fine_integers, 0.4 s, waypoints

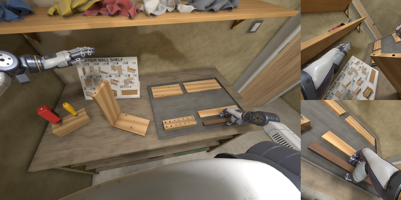R 329 -574 27, 0 1 -100, 100 -7 0, 40, tips 15 19 125, 21 74 126, 4 74 126, -12 75 122, -27 77 109. L 605 183 351, 23 -50 -84, -34 76 -55, 29, tips 56 -104 74, 27 -144 97, 4 -153 102, -18 -145 97, -39 -122 87. Base. Head -14 52. Camera 123 -18 665, 60 -15 -79, -24 -97 0
32933,-57408,2700,-22932,-21436,-104,3991,1530,1922,12481,2117,7419,12552,427,7406,12564,-1229,7511,12168,-2733,7730,10945,60466,18322,35097,-6069,28330,-8427,2949,5571,-10397,7434,2673,-14355,9657,409,-15337,10156,-1771,-14466,9736,-3949,-12163,8704,0,0,0,-2429,9085

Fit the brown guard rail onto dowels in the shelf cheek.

32950,-57397,1898,-22981,-21478,0,4039,1539,1894,12484,2114,7475,12595,429,7422,12569,-1234,7523,12164,-2738,7712,10946,60460,18333,35098,-6211,28295,-8366,2863,5564,-10397,7440,2689,-14293,9716,411,-15298,10230,-1720,-14397,9810,-3974,-12370,8399,3,63,2,-2412,9079
